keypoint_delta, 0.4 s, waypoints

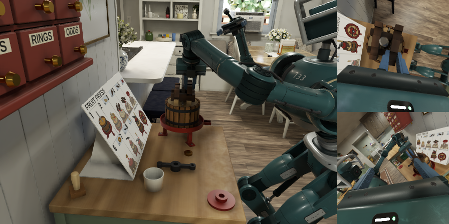R 301 104 1268, -38 7 -92, -83 41 37, 110. L 93 303 975, 3 91 41, 100 -1 -7, 19. Base. Camera 550, 1 40 92, 100 -2 0

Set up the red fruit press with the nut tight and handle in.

L500518500481500502519500500 B500500500
